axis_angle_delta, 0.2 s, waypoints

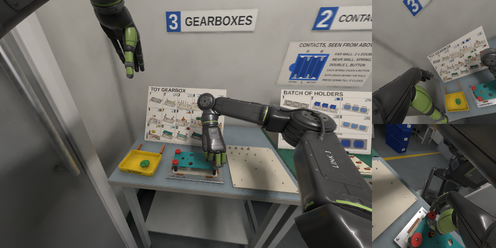R 391 -300 69, -2 -2 -100, -95 32 1, 16, tips 15 33 123, 24 64 125, 5 64 125, -10 43 56, -22 41 51. L 523 -82 390, -1 0 -100, -94 34 1, 96, tips 15 12 123, 21 -106 124, 4 -106 125, -13 -107 121, -28 -104 102. Base. Camera 104 -41 445, 79 -37 -50, -42 -91 0

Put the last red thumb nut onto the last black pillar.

right position: 0.0 0.0 -0.1; gripper: 0.1; thumb: 0.0 1.8 -0.6; index: -0.2 -1.1 -0.4; middle: 0.1 -0.9 -0.4; ring: 0.0 0.0 0.0; little: 0.1 -0.1 0.1
left position: 0.0 0.0 0.0; thumb: 0.0 -0.1 0.0; index: 0.0 0.0 0.0; middle: 0.0 0.0 0.0; ring: 0.0 0.1 0.0; little: 0.0 0.1 0.0
base: 0.0 0.0 0.0
